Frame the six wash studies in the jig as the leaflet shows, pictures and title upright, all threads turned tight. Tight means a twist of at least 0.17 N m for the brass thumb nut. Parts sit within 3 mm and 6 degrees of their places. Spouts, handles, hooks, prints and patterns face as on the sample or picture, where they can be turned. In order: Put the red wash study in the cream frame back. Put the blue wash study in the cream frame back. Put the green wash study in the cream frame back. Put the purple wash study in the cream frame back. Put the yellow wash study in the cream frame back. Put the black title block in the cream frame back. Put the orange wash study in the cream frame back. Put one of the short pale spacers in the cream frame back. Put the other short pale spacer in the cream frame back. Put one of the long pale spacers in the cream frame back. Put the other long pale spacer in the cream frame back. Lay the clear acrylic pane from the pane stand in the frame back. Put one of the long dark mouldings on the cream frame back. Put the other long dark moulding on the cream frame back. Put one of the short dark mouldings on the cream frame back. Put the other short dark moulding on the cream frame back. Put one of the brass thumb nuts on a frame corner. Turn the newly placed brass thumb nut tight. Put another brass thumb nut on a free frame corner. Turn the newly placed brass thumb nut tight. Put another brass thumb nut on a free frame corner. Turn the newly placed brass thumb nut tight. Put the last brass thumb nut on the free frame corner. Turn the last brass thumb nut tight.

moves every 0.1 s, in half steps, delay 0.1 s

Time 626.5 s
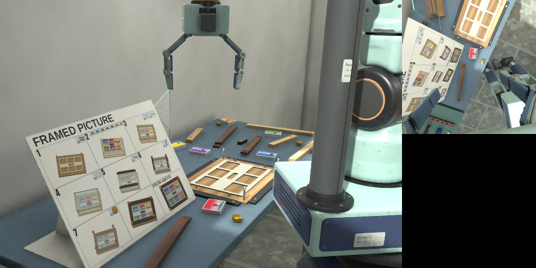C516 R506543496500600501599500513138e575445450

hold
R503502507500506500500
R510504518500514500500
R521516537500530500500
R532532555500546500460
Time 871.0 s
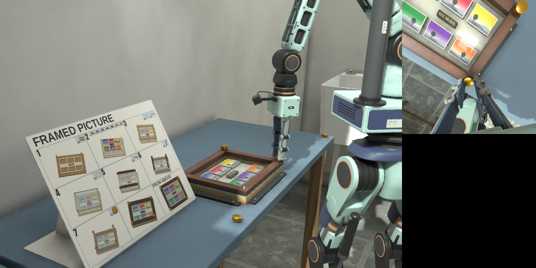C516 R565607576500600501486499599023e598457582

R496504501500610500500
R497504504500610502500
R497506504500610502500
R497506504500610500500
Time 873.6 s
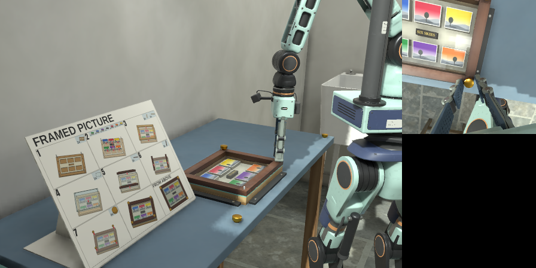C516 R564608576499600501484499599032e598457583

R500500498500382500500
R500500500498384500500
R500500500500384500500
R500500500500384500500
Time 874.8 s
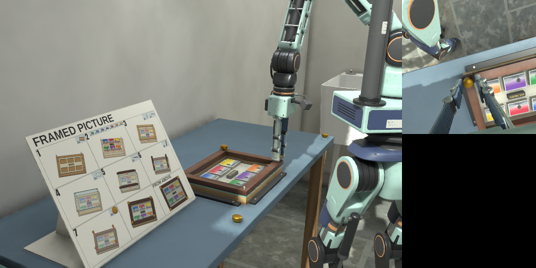C516 R565608576499600501472501404032e594462610

R500500500500402500480
R500500500500446500500
hold
hold
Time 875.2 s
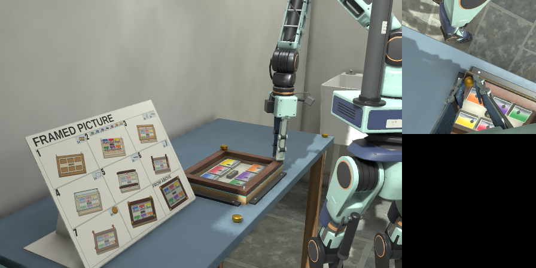C516 R565608577500600501517501401024e594465615

hold
hold
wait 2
R500500498498546500500
R500500498498592500500
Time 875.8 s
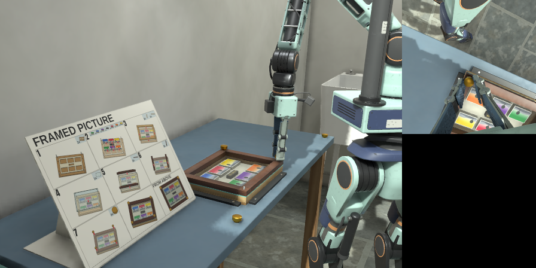C516 R565608577500600501513501401023e594464614

R500500498500610500500
R501502496500610500500
R501502496500610500500
R501502496498610500500e505486452
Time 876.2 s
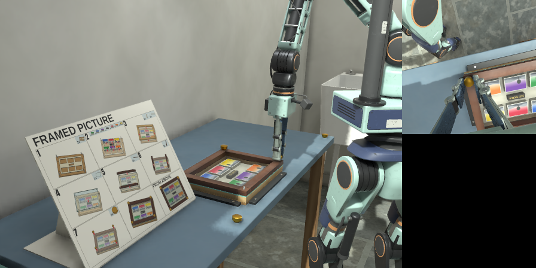C516 R565608577499600501438500422023e595460605

R501502496498612500500
R499502496500612500500
R499504496500610500500
R499504496498610500500
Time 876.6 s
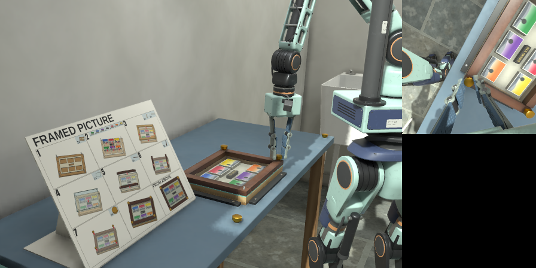C516 R565608577499600501400499493023e596458595

R498504498498610500500
R498504498500610500500
R498504498500612500500
R496504497498610500500
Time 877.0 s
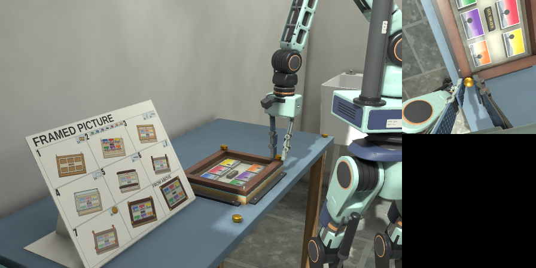C516 R565608577499600501427499569023e597457588

R496504499498610500500
R496504499500612500500
R496506499500610500500
R496506501500610500500
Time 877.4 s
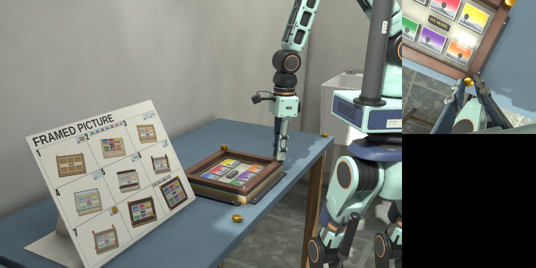C516 R565607576500600501501499600023e598457581

R498506502500610500500
R497506504500612500500
R497506504500610500500
R497506504502602502500
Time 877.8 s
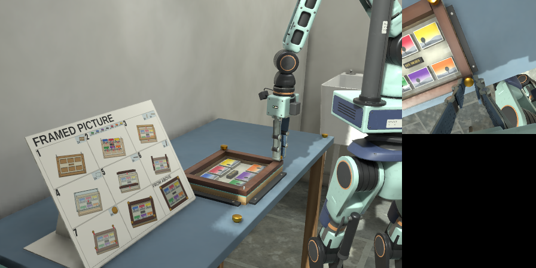C516 R565607576500600500574500567023e600457574

R497506504502566502500
hold
R497506506500506500500
hold
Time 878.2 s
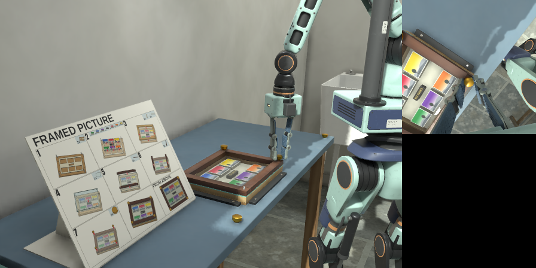C516 R565607576499600501594500534023e600457571

hold
R500500500500500500500
hold
hold
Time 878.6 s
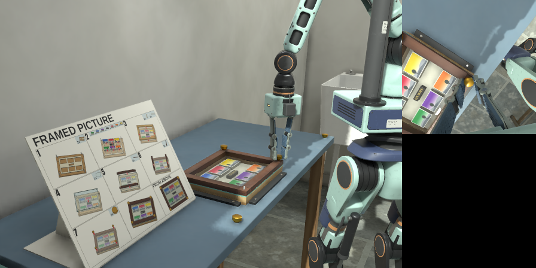C516 R565607576500600500594500533023e600457571

hold
R500500500500500500510
R500500500500500500508
hold
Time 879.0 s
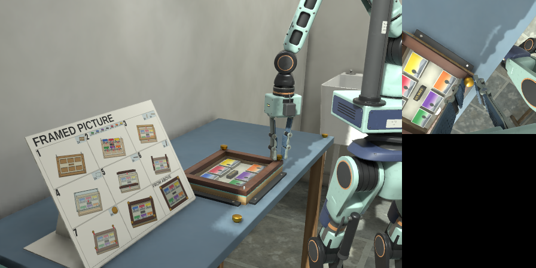C516 R565607576500600500594500533031e600457571

hold
R500500502500498500500
R500502502500462500500
R498506502500418500500
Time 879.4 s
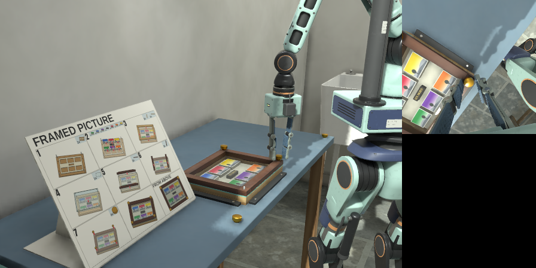C516 R565608576500600501590500544031e600457572

R498504502500396500500
R500502500500392500500
R500500500500394502500
R500500500500392500500
